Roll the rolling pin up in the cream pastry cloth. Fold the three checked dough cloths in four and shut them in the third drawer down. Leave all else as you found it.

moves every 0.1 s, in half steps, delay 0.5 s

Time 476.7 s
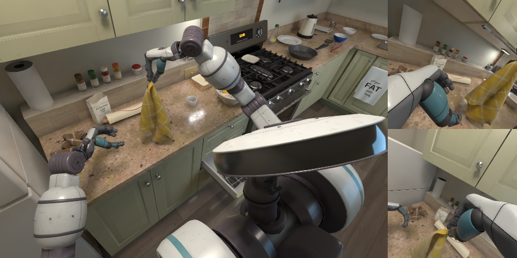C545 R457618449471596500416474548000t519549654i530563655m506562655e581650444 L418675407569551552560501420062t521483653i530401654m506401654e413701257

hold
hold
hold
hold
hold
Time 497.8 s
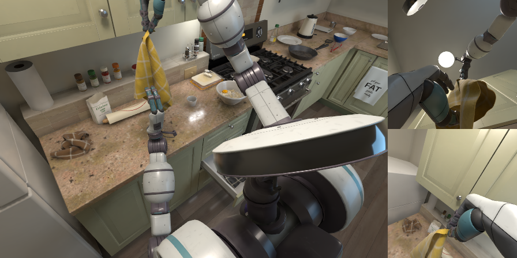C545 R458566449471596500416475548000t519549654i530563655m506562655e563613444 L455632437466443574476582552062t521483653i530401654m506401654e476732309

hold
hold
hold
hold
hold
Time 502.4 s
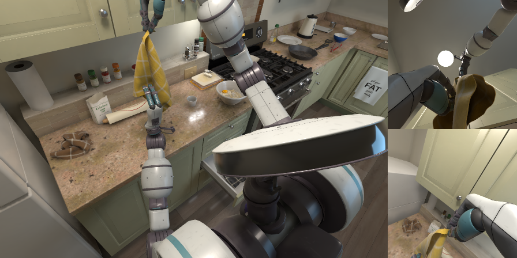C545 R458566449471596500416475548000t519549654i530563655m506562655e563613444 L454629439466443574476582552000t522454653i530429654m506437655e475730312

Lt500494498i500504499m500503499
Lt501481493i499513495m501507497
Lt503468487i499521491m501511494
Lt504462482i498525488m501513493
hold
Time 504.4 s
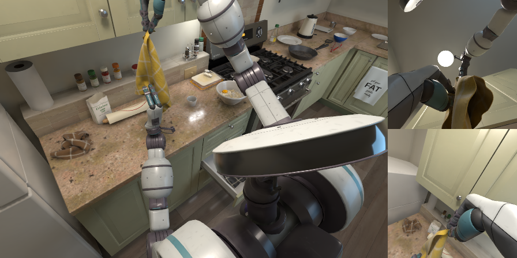C545 R458566449471596500416475548000t519549654i530562655m506562655e563613444 L454629439466443574475582552000t523447653i531433655m506442654e475730312

hold
hold
hold
hold
hold
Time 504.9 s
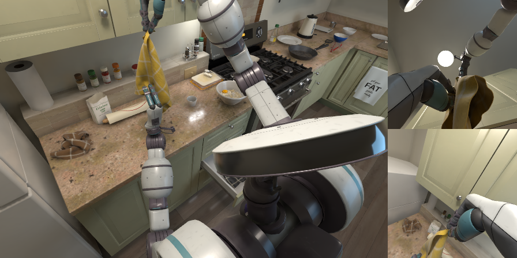C545 R458566449471596500416475548000t519549654i530562655m506562655e563613444 L454629439466443574476582552000t523447653i531433655m506442654e475730312

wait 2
R501502502500502500500 L498496497497504499500
R503504501 L494492490495510498500
R504508502500502500500 L488488484490514499500
R504510502498502501500 L484486479486518499500
R506514503498504501500 L480482477483522498500
R506514503498504501500 L479480475482524496500
R506516503497504499500e518506504 L480478477482524496500
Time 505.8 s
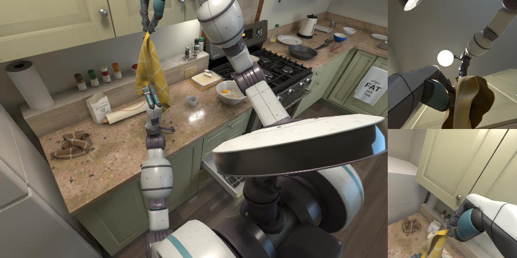C545 R458566450471596500417475549000t519549654i530562655m506562655e563613444 L453629439468444576477583551000t523447653i531433655m506442654e473730310

R506516506497504499500e515506503 L480480477482526496500
R507516505 L479482480480526497500
R506518503500504500500 L478486481480524497500
R505518504498504501500 L478486481482524496500
R506518506497504499500 L478486482482526496500
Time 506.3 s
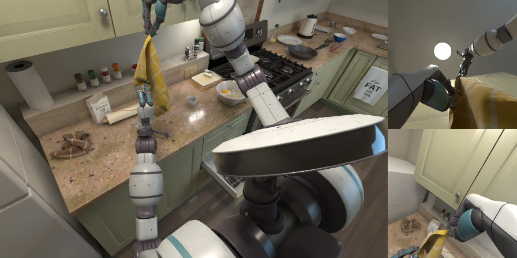C545 R459569450470595500418475551000t519549654i530562655m506562655e565616445 L450625434481456588487590542000t523447653i531433655m506442654e463730303

R507520505497504499500 L478490485480526497500
R506520503 L478490485480524497500
R505522504498504501500 L480494486477518497500
R506522506497506499500 L480492486473510497500
R508522507496506500500 L481494488469506497500
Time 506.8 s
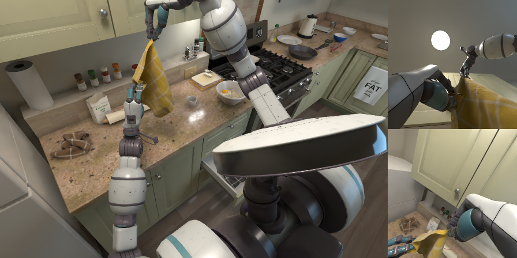C545 R461574452470596499420476555000t519549654i530562655m506562655e569619446 L445621429503474596499596526000t523447653i532433655m506442654e440722290

R508522507497504502500 L481492488469504497500
R507524508497504502500 L481494488469504497500
R504526507 L480494489469504497500
R504526507497504499500 L479494491469504497500
R504528507496504500500 L477494492469504497500
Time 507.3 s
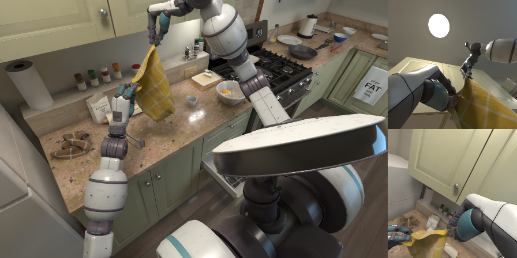C545 R463580453470595499422477559000t519549654i530562655m506562655e572623446 L440620426516495599505600504000t523447653i532433655m506442654e423711280

R505528509497504502500 L478494494469504497500e454448487
R505528509497504502500 L479492496469504497500e453444490
R505530509496504500500 L482494496469504497500e453436490
R505528509496504500500 L480494497469504497500t503467484
R504528507497504502500 L480494497469504497500
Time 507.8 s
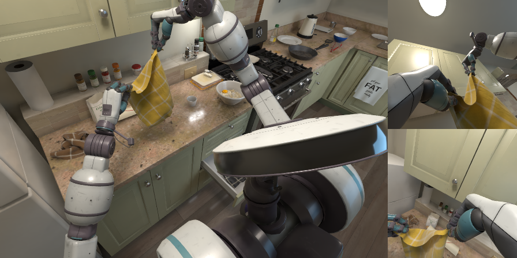C545 R464587455469595497425478562000t519549654i530562655m506562655e575629446 L435620423520522595507597476000t523446653i532433656m506442654e413700275

R504532507498504501500 L480494497469504497500
R505532509498504501500 L484494500469504497500
R508532509496506500500 L485494502469504497500
R508532509496506500500 L489494504468502495500
R507530508497506502500 L490494503471498493500
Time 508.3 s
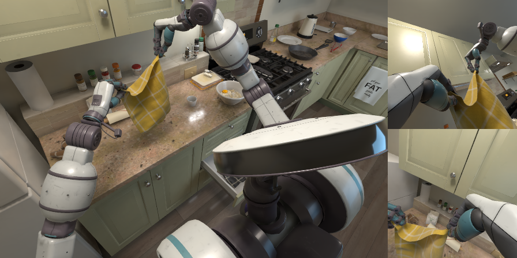C545 R465594457468594495427479565000t519549654i530562655m506562655e578635446 L430620422524547585509586450000t523446653i532432656m505442654e401684273

R507532508495506503500 L490498503473492490500
R507532508495508503500 L490500503476488486500
R508532507495508503500 L491502505478484485500
R508534507494508506500 L491506505478484485500
R508536509494508506500 L491508505479484484500
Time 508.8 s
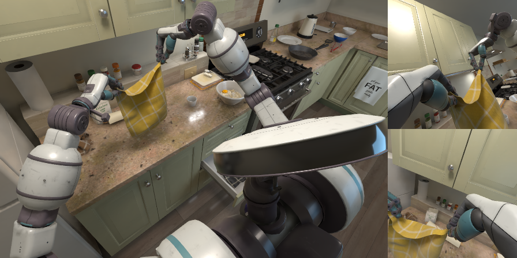C545 R467602459467594494431480569000t519549654i530562655m506562655e582641446 L426620422528567569511569428000t523445653i532432656m505442654e394669276

R508536509495508503500 L491508505479484484500
R509536508495508503500 L492510507478482485500
R509534508495508503500e527522494 L492510507478482485500
R509536508493508504500e527522494 L494512506477484483500
R509536508493510504500 L492512507478484485500
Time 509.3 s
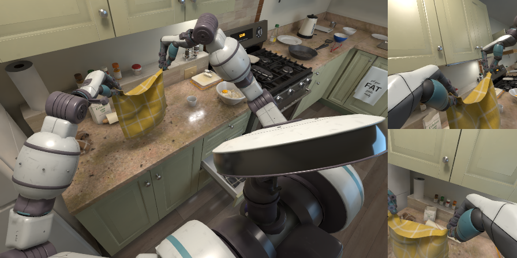C545 R468611461462592491437481575000t519549654i530562655m506562655e587648445 L424621422530576558529551419000t523445653i532432656m505442654e393664281

R509538508495508503500 L492514507479486487500
R507530508498506504500 L495512507481486488500
R506524506498506504500 L496510505487490489500
R504518502497504502500 L498506504490492494500
R503510501 L498502501494496497500
